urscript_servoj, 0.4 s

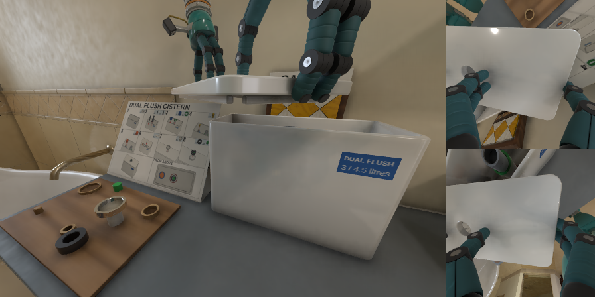R joints 116 36 -74 101 -77 82 45, 395 63 1095, 14 14 -98, -68 -70 -20, 106, tips 0 -61 145, 12 62 146, -12 62 146. L joints 112 57 -94 62 125 -94 -106, 548 229 1096, -13 -16 -98, 67 71 -21, 119, tips 0 76 141, 12 -60 147, -12 -60 147. Torso joints 480. Base. Head 23 20. Camera 195 36 1074, 86 37 -34, 39 -92 0
servoj([2.0174, 0.6311, -1.2920, 1.7609, -1.3525, 1.4389, 0.7803]) # right
rq_move(41) # right
set_thumb([0.000, -0.061, 0.145]) # right
set_index([0.012, 0.062, 0.146]) # right
set_middle([-0.012, 0.062, 0.146]) # right
servoj([1.9613, 0.9867, -1.6453, 1.0853, 2.1732, -1.6366, -1.8414]) # left
rq_move(15) # left
set_thumb([0.000, 0.076, 0.141]) # left
set_index([0.012, -0.060, 0.147]) # left
set_middle([-0.012, -0.060, 0.147]) # left
set_torso([0.480])
set_base([0.000, 0.000, 0.0000])
set_head([0.3997, 0.3494])

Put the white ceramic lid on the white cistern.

servoj([1.9312, 0.6337, -1.2600, 1.5230, -1.3593, 1.4382, 0.2608]) # right
rq_move(72) # right
set_thumb([0.000, -0.062, 0.146]) # right
set_index([0.012, 0.017, 0.144]) # right
set_middle([-0.012, 0.016, 0.144]) # right
servoj([1.9477, 0.9843, -1.6407, 1.0600, 2.2014, -1.5908, -1.6251]) # left
rq_move(46) # left
set_thumb([0.000, 0.025, 0.143]) # left
set_index([0.012, -0.059, 0.147]) # left
set_middle([-0.012, -0.059, 0.147]) # left
set_base([0.000, 0.000, -0.0002])
